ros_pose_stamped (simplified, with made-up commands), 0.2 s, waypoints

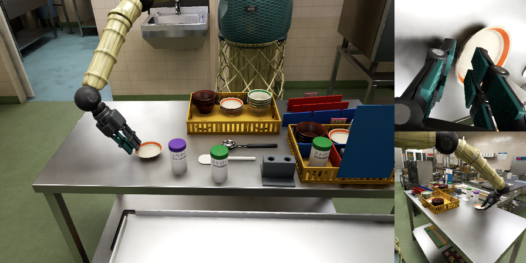R 942 -360 42, -8 53 -85, -14 83 53, 23. Base. Camera 1756 103 697, -80 -21 -56, -22 97 -4
pose: {position: {x: 0.9420, y: -0.3601, z: 0.0419}, orientation: {x: 0.079, y: -0.958, z: -0.276, w: 0.021}}
gripper: {position: 0.0229}
base: {forward: 0.0000, left: 0.0000, turn_left: 0.000}

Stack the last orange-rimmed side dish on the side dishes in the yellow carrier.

pose: {position: {x: 0.9408, y: -0.3525, z: 0.0323}, orientation: {x: 0.079, y: -0.958, z: -0.276, w: 0.020}}
base: {forward: 0.0002, left: 0.0000, turn_left: 0.000}
